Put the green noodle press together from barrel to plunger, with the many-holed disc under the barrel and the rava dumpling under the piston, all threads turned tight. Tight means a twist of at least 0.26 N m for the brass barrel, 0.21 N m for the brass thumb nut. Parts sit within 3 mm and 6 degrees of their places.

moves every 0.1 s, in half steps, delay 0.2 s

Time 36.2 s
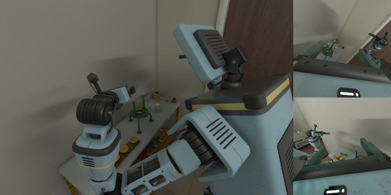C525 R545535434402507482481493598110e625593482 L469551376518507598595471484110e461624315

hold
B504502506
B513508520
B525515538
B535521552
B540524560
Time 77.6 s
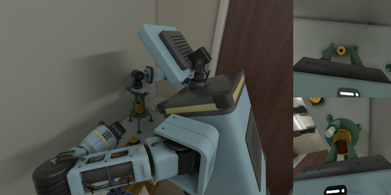C525 R478618461501600501429500571028e550572487 L429647401453576545569500572048e432588305

R501498502500606500500
R500498500500606500500e502486499
R500498500500606500500
R500498500500606500500
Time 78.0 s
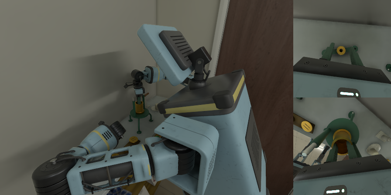C525 R478618461501600501500499600028e550570487 L429647401453576545569500572048e432588305

R500498500500606500500
R500498500500606500500
R500496500500606500500
R500496500500606500500
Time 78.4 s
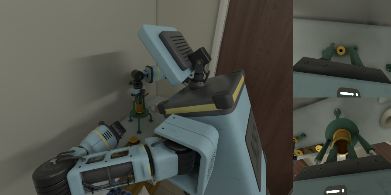C525 R478618462501600501563499577028e551569487 L429647401453576545569500572048e432588305

R500496500500606500500
R500496500500606500500
R500496500500606500500e501486497
R500496500500606500500
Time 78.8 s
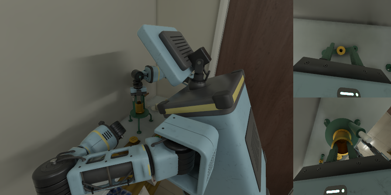C525 R478618462501600501600499500028e551568487 L429647401453576545569500572048e432588305

R500496500500598500500
R500496500500562500500
R498496501500524500500
hold
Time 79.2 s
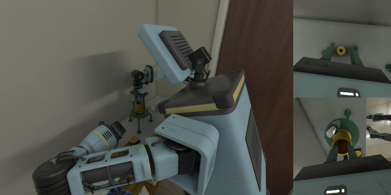C525 R479618462501600501580500439028e551566487 L429647401453576545569500572048e432588305

hold
hold
hold
hold
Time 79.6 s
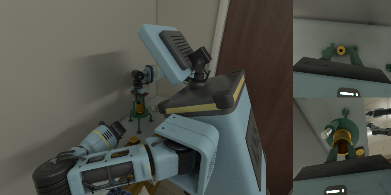C525 R479618462501600501578500438028e551566487 L429647401453576545569500572048e432588305

hold
hold
hold
hold
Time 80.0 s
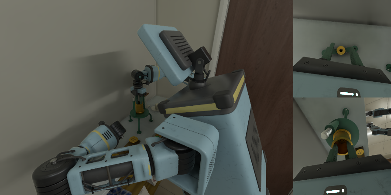C525 R479618462501600501578500438028e551566487 L429647401453576545569500572048e432588305

hold
hold
hold
hold
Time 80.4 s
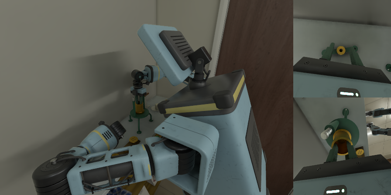C525 R479618462501600501578500438028e551566487 L429647401453576545569500572048e432588305

R498496501500486500494
R498496501500466500500
R500496500500434500494
R502502499502404499500
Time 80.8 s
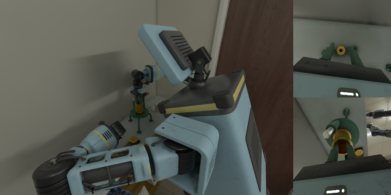C525 R478618462500600501585500447022e551566487 L429647401453576545569500572048e432588305

R502502499500390500500
R500502500500388500500e501506502
R500500500500388500500
R500500500502388499500
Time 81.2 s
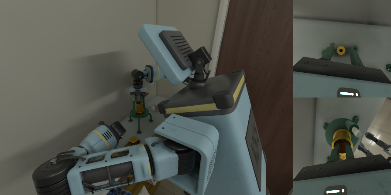C525 R478618462500600501598500519018e551568487 L429647401453576545569500572048e432588305

R500502500502388499500
R500500500500388500500
R500500500500388500500
R500500500500388500500e497502499
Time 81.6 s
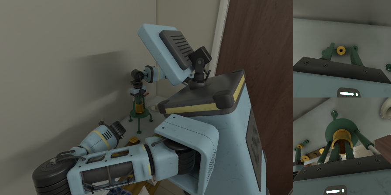C525 R478618462500600501552499585018e550570487 L429648401453576545569500572048e432588305

R500500500500388500500
R500500500500388500500
R501500502500388500500
R500500500500388500500
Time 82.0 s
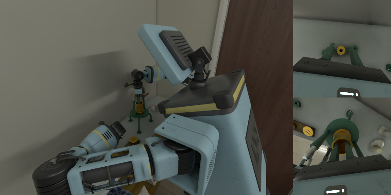C525 R478618462500600501473499596018e550571487 L429647401453576545569500572048e432588305

R500500500500388500500
R500500500502388499500
R500500500502388499500e496498498
R500500500499388498500
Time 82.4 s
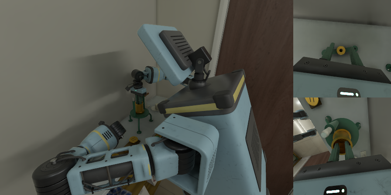C525 R478618462500600501411500545018e550573487 L429647401453576545569500572048e432588305

R500500500499388498500
R500500500500388500500
R500500500500388500500
R500500500500388500500
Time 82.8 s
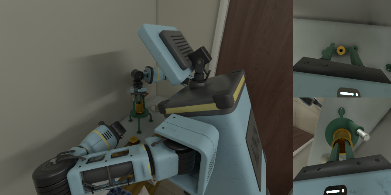C525 R478618462501600501406501465018e550573487 L429647401453576545569500572048e432588305

R500500500500388500500
R500500500500388500500
R500500500500388500500e500496500
R500500500500396500516
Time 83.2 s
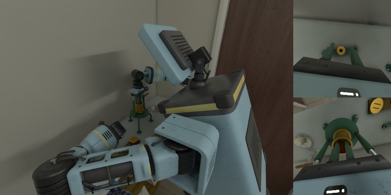C525 R478618462500600501463501407018e550575487 L429647401453576545569500572048e432588305

R500500500502436499500
R500500500500484500500
R501500502500540500500
R501500502500584500500
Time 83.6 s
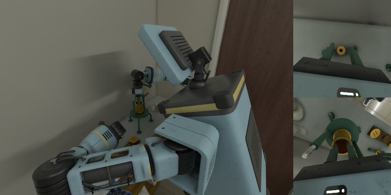C525 R478618461501600501510501401028e550574487 L429647401453576545569500572048e432588305

R500500500500604500500
R500500500500606500500
R500500500500606500500
R500498500500606500500
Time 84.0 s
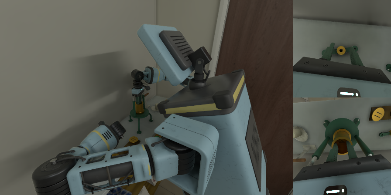C525 R478618461500600501444501417028e550574487 L429647401453576545569500572048e432588305

R500498500500606500500
R500498500500606500500e499488498
R500498500500606500500
R500498500500606500500
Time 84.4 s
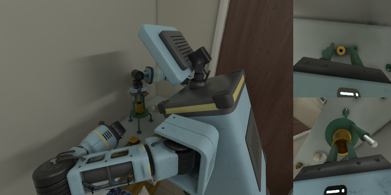C525 R478618461500600501404501471028e550574487 L429647401453576545569500572048e432588305

R500498500500606500500
R500498500500606500500
R500498500500606500500
R500498500500606500500
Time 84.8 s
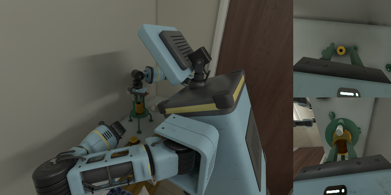C525 R478618461500600501412500547028e550572487 L429647401453576545569500572048e432588305

R500498500500606500500
R500498500500606500500e502488499
R500498500500606500500
R500498500500606500500
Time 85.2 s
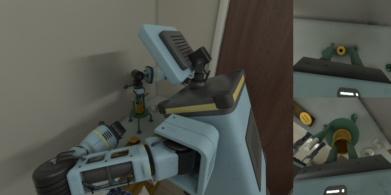C525 R478618461501600501480499598028e550571487 L429647401453576545569500572048e432588305

R500496500500606500500
R500496500500606500500
R500496500500606500500
R500496500500606500500
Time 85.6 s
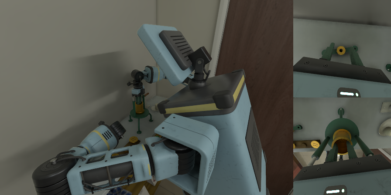C525 R478618461501600501555499583028e550570487 L429647401453576545569500572048e432588305

R500496500501606502500e502488499
R500496500501606502500
R500496500500606500500
R498496501500606500500
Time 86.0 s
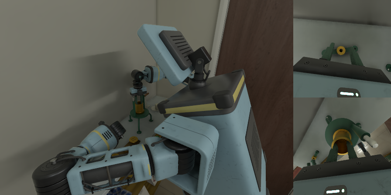C525 R478618461501600501598499520028e551568487 L429647401453576545569500572048e432588305

R498496501500606500500e503484498
R500496500501598502500
R500496500501562502500
R500496500501524502500
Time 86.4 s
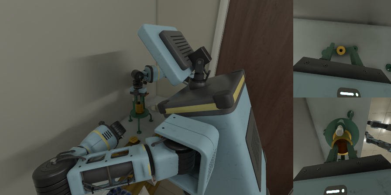C525 R478618461501600501585500447028e551566486 L429647401453576545569500572048e432588305

hold
hold
hold
hold
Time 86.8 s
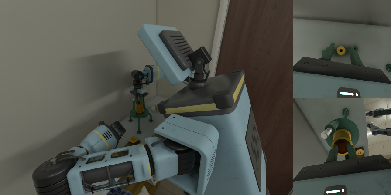C525 R478618461501600501578500438028e551566486 L429647401453576545569500572048e432588305

hold
hold
hold
hold
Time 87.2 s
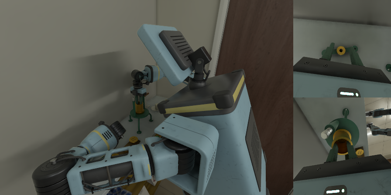C525 R478618461501600501578500438028e551566486 L429647401453576545569500572048e432588305

hold
hold
hold
hold
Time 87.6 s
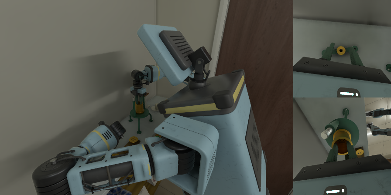C525 R478618461501600501579500438028e551566486 L429647401453576545569500572048e432588305

hold
R498496501500486500494
R498496501500468500500
R500498500500434500496
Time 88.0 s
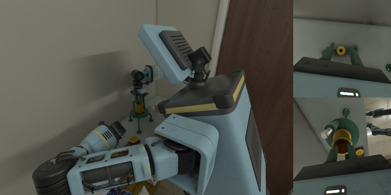C525 R478618462501600501581500441022e551566486 L429647401453576545569500572048e432588305

R502502499500406500500
R502502499500392500500
R500502500500388500500
R500500500500388500500
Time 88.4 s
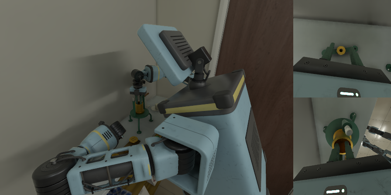C525 R478618461501600501600499498018e551567487 L429647401453576545569500572048e432588305

R500500500500388500500e500500500
R500500500500388500500
R500500500500388500500
R500502500500388500500
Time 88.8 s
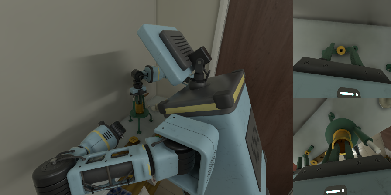C525 R478618462501600501576499565018e551569487 L429647401453576545569500572048e432588305

R500500500500388500500
R500498500501388502500
R500500500500388500500
R500500500500388500500
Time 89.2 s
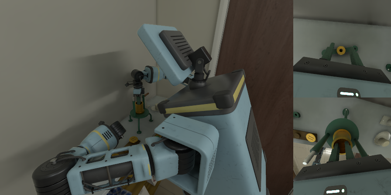C525 R478618462500600501493499600018e550571487 L429647401453576545569500572048e432588305

R500500500500388500500
R501500502500388500500e497500499
R500500500500388500500
R500500500500388500500
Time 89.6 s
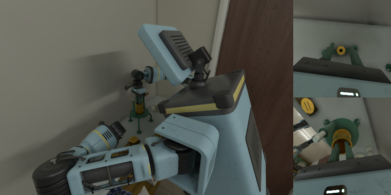C525 R478618462501600501422500562018e550572487 L429648401453576545569500572048e432588305

R500500500500388500500
R500500500500388500500
R500500500500388500500
R500500500500388500500e500498500
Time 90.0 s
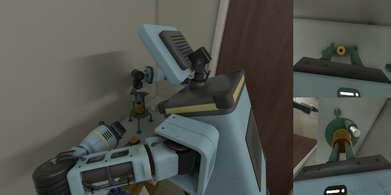C525 R478618462500600501401500485018e550573487 L429647401453576545569500572048e432588305

R500500500502388499500
R500500500502388499500
R500500500500388500500
R500500500500388500500
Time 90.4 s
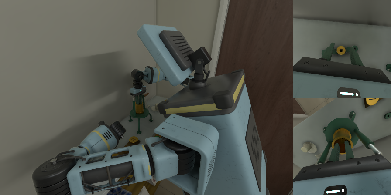C525 R478618462501600501445501417018e550574487 L429647401453576545569500572048e432588305

R500500500500396500517
R500500500500434500500
R500500500500484500500
R501500502500542500500
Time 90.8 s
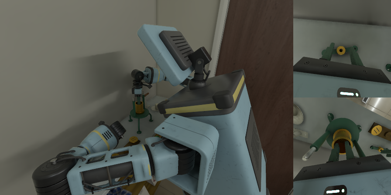C525 R478618461500600501510501401027e550575487 L429647401453576545569500572048e432588305

R501500502500584500500
R500500500500604500500e499490498
R500500500500608500500
R500500500500606500500
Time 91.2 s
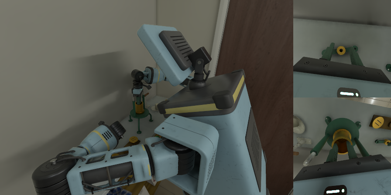C525 R478618461500600501462501408028e550574487 L429647401453576545569500572048e432588305

R500500500500606500500
R500498500500606500500
R500498500500606500500
R500498500500608500500
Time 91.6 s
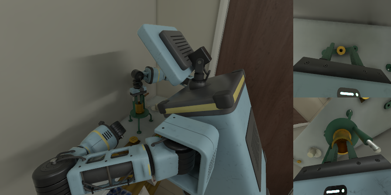C525 R478618461501600501407501462028e550574487 L429648401453576545569500572048e432588305

R500498500500608500500e506490501
R500498500500606500500
R500498500500606500500
R500498500500606500500
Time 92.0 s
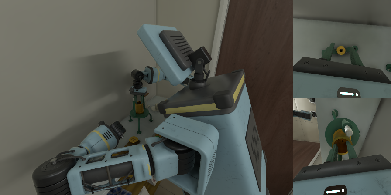C525 R478618461501600501405500530028e550573487 L429647401453576545569500572048e432588305

R500498500501606502500
R500498500501608502500
R500498500501606502500
R500498500501592502500
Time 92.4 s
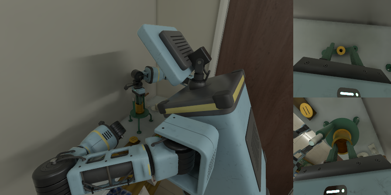C525 R478618461501600501454500589028e550572487 L429647401453576545569500572048e432588305

R498498501501578502500e502488499
R498498501501574502500
R498498501501574502500
R500498500500554500500
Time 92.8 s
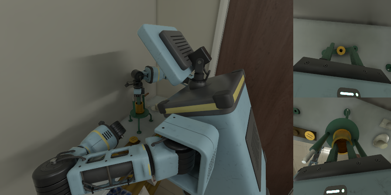C525 R478618461500600501519499598027e550570487 L429647401453576545569500572048e432588305

hold
hold
hold
hold
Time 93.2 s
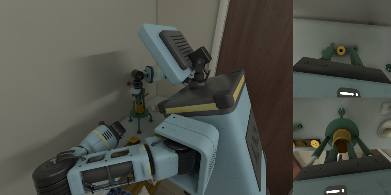C525 R478618461500600501536499593028e551570487 L429647401453576545569500572048e432588305

hold
R498498501500512500494
hold
R500498500502508499496
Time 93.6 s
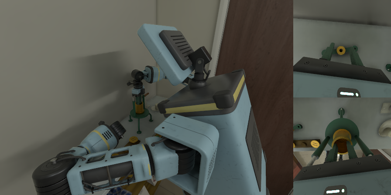C525 R478618462500600501538499593023e551570487 L429647401453576545569500572048e432588305

hold
R500500500500502500500
hold
hold
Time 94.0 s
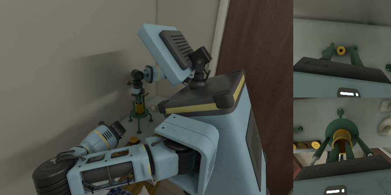C525 R478618462501600501541499591019e550570487 L429647401453576545569500572048e432588305

R502492499
R502478499
R503456498
R512444492500500500540
